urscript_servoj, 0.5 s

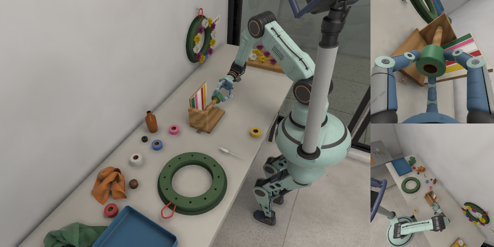R joints 27 49 104 64 89 -98, 424 18 948, 5 97 -23, 90 6 43, 51, tips 0 -33 146, 28 16 146, -30 17 146. Torso joints 285. Base. Camera -64 995 1805, 44 -57 -69, -84 -53 -9
servoj([0.4666, 0.8473, 1.8080, 1.1247, 1.5462, -1.7101])
rq_move(164)
set_thumb([0.000, -0.033, 0.146])
set_index([0.028, 0.016, 0.146])
set_middle([-0.030, 0.017, 0.146])
set_torso([0.285])
set_base([0.000, 0.000, 0.0000])

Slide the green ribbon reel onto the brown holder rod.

servoj([0.3963, 0.8243, 1.8680, 1.1884, 1.5020, -1.7313])
rq_move(190)
set_thumb([0.000, -0.018, 0.141])
set_index([0.009, 0.005, 0.138])
set_middle([-0.009, 0.005, 0.138])
set_base([0.000, 0.000, 0.0005])
